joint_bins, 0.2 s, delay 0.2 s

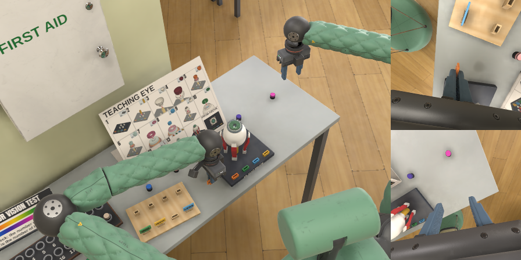R joints 124 52 -112 100 -69 92 -135, 765 -325 241, 0 0 -100, -1 -100 0, 51. L joints 110 45 -101 132 103 -84 7, 546 105 108, 0 1 -100, 98 21 0, 3. Torso joints 485. Base. Camera -231 373 1418, 60 -18 -78, -38 -92 -8

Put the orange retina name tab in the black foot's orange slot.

128 128 128 128 128 128 128 118 123 113 127 120 124 131 140 0 128 128 128 128
